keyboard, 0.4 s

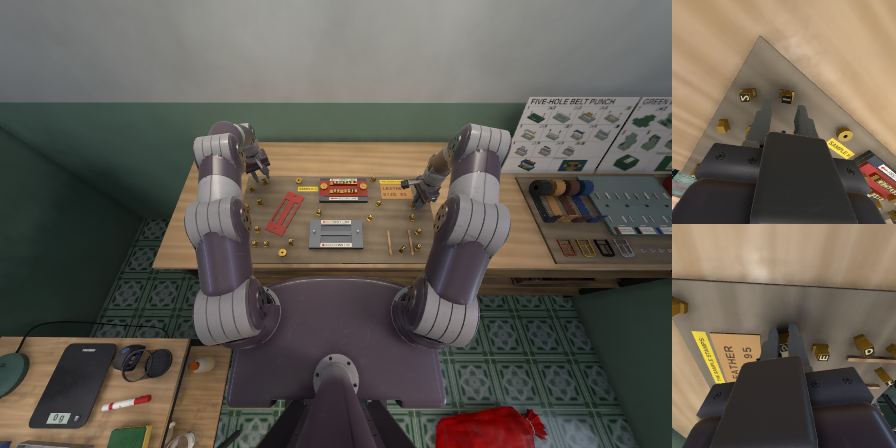R 328 759 493, 0 100 1, 23 1 -97, 15. L -305 724 601, -3 100 6, 88 0 47, 34. Base. Head 0 62. Camera 793, 0 88 47, 100 0 0

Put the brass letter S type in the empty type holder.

R> a3 r42 s2 q2 x6
